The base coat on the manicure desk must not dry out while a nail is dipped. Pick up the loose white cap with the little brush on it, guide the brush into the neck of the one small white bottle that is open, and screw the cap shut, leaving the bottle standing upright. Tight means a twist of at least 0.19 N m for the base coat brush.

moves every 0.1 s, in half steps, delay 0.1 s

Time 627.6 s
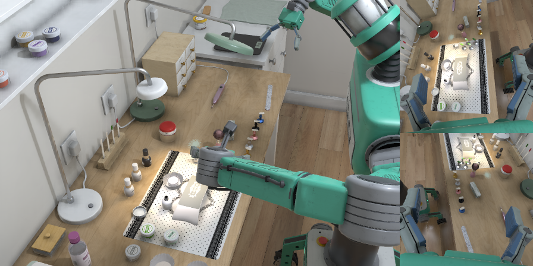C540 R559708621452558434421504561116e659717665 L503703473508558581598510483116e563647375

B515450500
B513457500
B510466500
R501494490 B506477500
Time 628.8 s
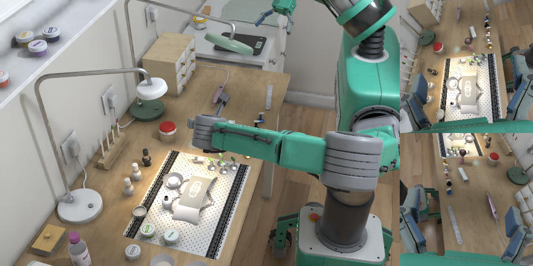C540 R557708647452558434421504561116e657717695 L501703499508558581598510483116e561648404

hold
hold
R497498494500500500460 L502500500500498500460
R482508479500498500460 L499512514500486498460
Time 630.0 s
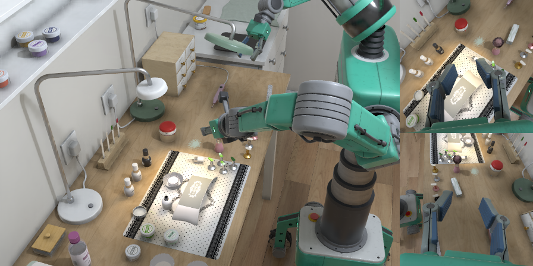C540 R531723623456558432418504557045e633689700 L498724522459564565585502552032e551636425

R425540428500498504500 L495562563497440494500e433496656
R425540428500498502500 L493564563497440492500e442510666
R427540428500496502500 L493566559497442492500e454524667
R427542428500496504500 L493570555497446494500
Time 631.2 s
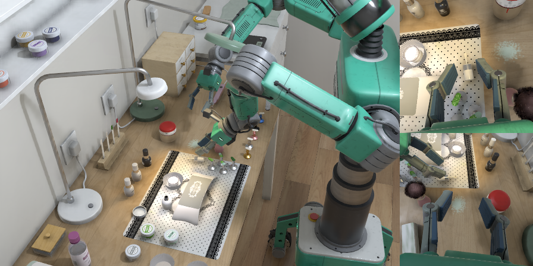C540 R486750582460558429413501549045e567684673 L489767548432572512518500598033e526656494

R497500492500500502500
hold
hold
hold
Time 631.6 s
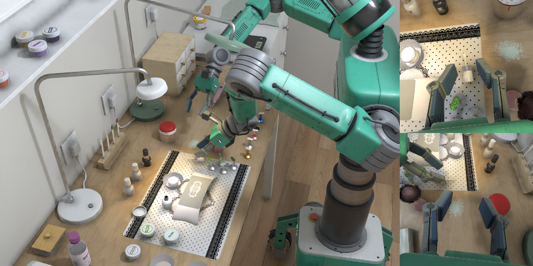C540 R485751581460557429413500549045e565685671 L488768549432572513518500598033e524659495

hold
R502494498 L502494496
L504494496
hold
R502496498
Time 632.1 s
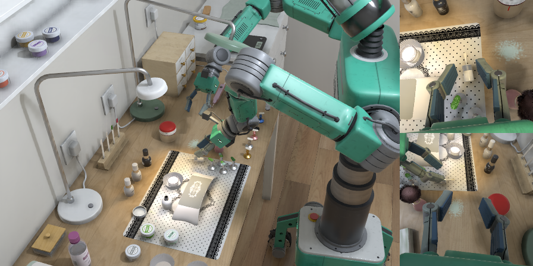C540 R485750581459557429413500549045e565685671 L489768549432572513518500598032e525658494

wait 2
L498510496e499510508
L494522495500498500500
L495528494
L497528494
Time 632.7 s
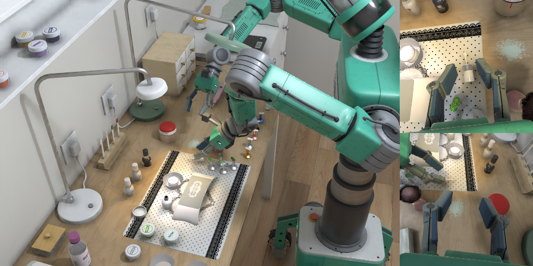C540 R485750581459557429413500549045e565685671 L488771548432572512518500598032e524660496

L500524496
L502522498
hold
L502502498
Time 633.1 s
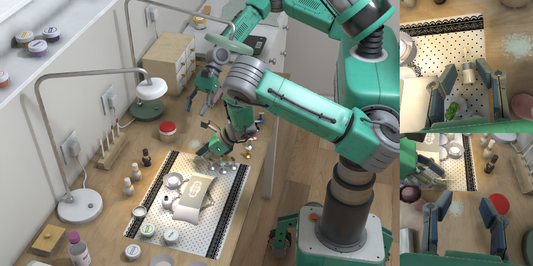C540 R485750581459557429413500549045e565685671 L487777548432572512518500598033e522665496

hold
hold
L502498498500500500467
hold
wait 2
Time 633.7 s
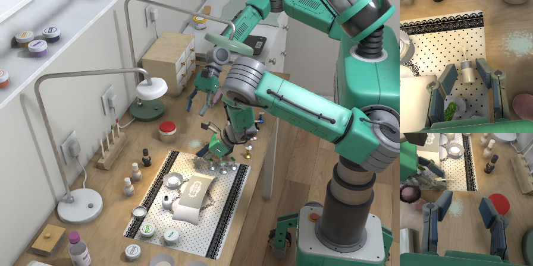C540 R485750581459557429413500549045e565685671 L487777548432572512518500598021e522666497

hold
hold
L500480498504498500500
R502496496 L500454496510494497500
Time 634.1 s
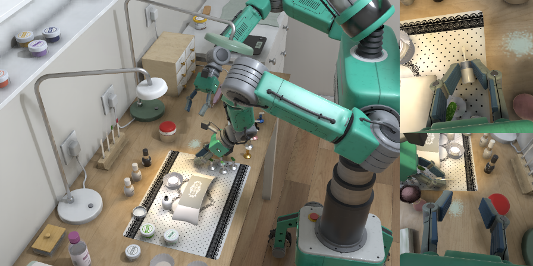C540 R485750581460557429413500549045e565685671 L487777548432572512518500598019e522666497

R501496490 L497438486527484492500
R501498484 L492436473551470484500e482478389
R498502472 L485446461566460476500e475504356
R495504462500498500500 L480456456572454472500e478528341
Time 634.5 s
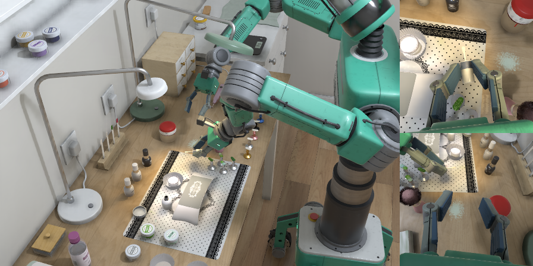C540 R484750579459557429413500549045e564684670 L486765544435573521500473596019e521660482

R491506449 L477466448571454468500e488552336
R488506437500498500500 L475470444569454464500e498586321
R487510423500498500500 L472474436565454460500e516612316
R484512411500498500500 L467480425562454456500e536618336
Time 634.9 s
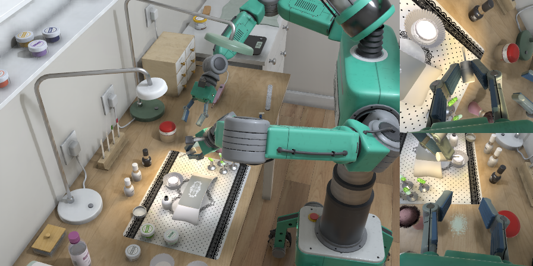C540 R482753567461557428412500548045e558684662 L481758533444574538457435563019e518670446

R481514401500498500500 L465484419560454453500e549588367
R481514393500496502500 L465486417558456449500e553544399
R482514391 L467490421554456447500
R481514393500498500500 L467494425547458446500
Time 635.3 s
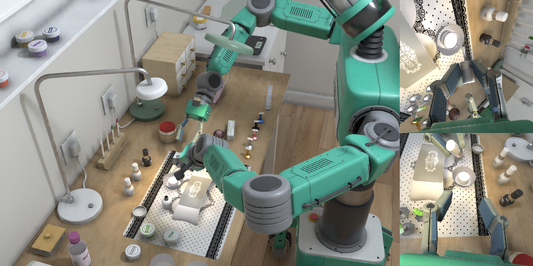C540 R477757544463558427411500545045e548686645 L473755516456572553420442513019e528688416

R481512399500498500500 L468496429543460444500
R484514407500498500500 L470500432537462443500
R487510423498498502500 L477502442532468449500
R491506445498498502500e492538451 L484502457525476460500
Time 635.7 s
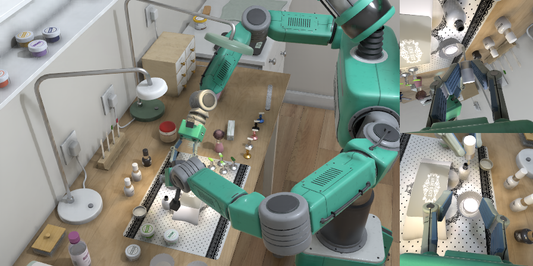C540 R473760522465558426410500544045e541690624 L465755500468570564405482473019e536691405

R495502470 L492500475516486475500
R499498490 L497496492507494489500
hold
hold
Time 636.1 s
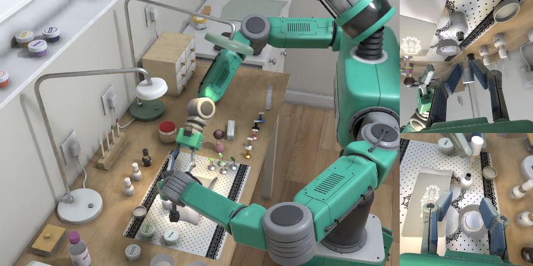C540 R472761516465557426410500543045e540694617 L463756494473568569407500463019e538695403

hold
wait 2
R504496504 L505496506
R505496506
hold
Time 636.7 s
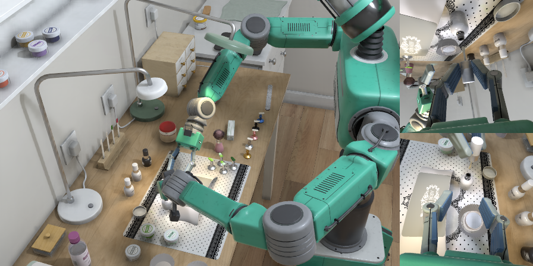C540 R472761516465557426410500543045e540694617 L463756495473568569407500463019e538695403

hold
hold
L502504504
L502512504498500498500
L502514504
